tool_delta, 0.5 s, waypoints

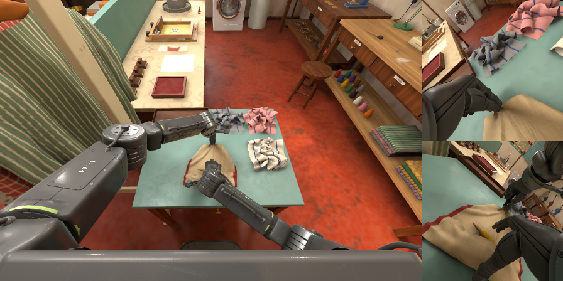R -8 663 292, -2 100 3, 7 -3 100, 81, tips 13 -10 103, 20 90 104, 5 90 105, -8 34 55, -18 33 50. L 7 658 460, 6 97 -24, -3 -24 -97, 0, tips 12 -35 106, 21 -39 104, 4 -41 106, -9 -36 47, -18 -35 43. Base. Head 0 54. Camera 1498, 0 82 58, 100 0 0

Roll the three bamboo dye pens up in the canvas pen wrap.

R502499515500500500500t500500500i500500500m500500500r500499500l500500500 L500500500t503482494i497506497m501508496r500501500l501501500 B500500500 E501500
